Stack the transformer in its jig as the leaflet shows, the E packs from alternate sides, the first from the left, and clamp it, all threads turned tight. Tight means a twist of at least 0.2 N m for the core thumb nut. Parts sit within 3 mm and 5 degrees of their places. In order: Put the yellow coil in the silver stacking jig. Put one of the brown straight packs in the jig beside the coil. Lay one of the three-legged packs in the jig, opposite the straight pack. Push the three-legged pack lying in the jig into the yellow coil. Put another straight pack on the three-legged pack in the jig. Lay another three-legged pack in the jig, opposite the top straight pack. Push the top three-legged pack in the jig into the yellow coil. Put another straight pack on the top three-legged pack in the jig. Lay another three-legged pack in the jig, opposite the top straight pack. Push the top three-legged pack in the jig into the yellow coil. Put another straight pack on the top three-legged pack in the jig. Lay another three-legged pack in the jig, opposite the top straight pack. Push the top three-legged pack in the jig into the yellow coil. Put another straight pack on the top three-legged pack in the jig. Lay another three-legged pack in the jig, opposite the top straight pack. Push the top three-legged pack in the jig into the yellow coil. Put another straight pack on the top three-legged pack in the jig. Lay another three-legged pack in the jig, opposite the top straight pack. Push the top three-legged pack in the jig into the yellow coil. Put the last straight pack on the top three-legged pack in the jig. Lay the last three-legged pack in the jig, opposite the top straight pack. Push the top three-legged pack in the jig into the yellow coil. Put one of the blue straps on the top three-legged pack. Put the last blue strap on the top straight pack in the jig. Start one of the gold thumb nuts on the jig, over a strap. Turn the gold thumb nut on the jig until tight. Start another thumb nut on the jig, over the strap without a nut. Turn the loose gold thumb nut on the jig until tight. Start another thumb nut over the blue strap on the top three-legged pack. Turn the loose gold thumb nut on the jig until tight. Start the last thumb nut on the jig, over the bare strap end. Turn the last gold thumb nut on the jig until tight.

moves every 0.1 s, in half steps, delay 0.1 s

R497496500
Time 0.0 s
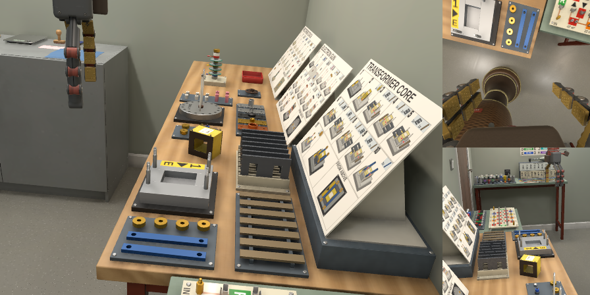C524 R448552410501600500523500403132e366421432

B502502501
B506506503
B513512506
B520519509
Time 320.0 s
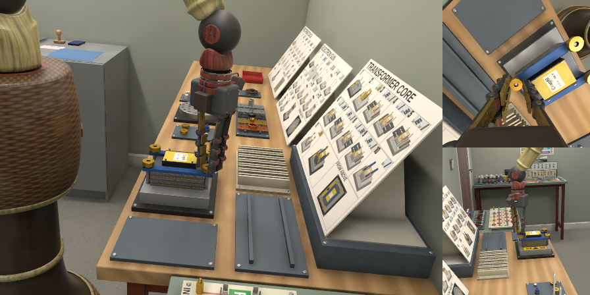C524 R503599452500600501423500564025e438451479

hold
hold
R494496498497502500510
R494496498497502500508
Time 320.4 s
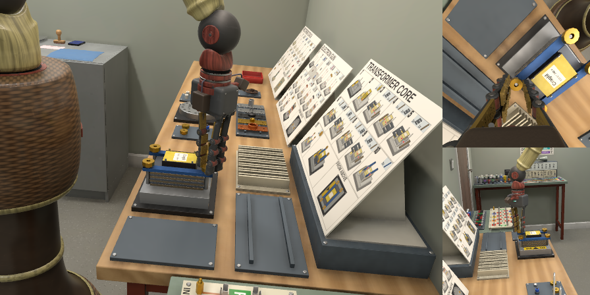C524 R503599452500600501427500569024e438451479

hold
hold
hold
hold
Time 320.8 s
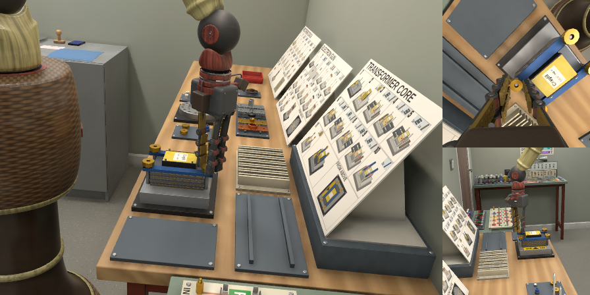C524 R503599451500600500428500569029e438451479

hold
hold
hold
R497468500500500500540
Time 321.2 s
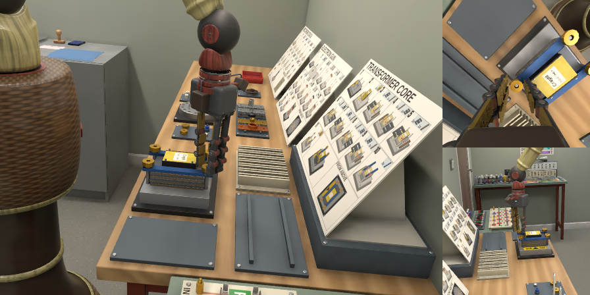C524 R503599451500600500428500569032e438451479

R496438502500500500540
R490412502500500500540
R474412506500500500540
R450432510500500500540
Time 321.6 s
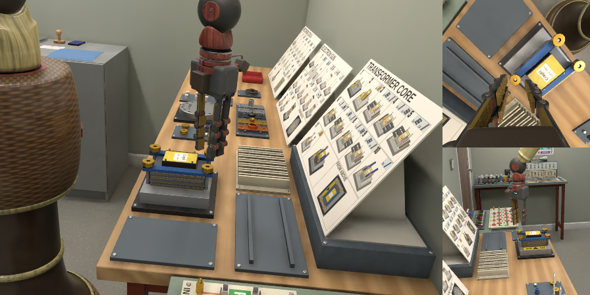C524 R501586451500600500428500569037e433445481

R423456516500500500540
R409472520502500501540
R406476520502500501540
R405478521500500503540
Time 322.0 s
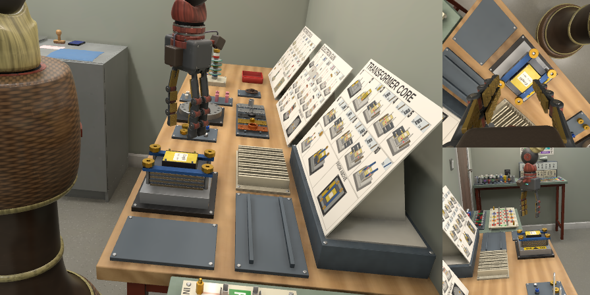C524 R486578455501600500428501569071e420435485

R411480518499500502540
R441486513502500501540
R478494505502500501539
R500498500
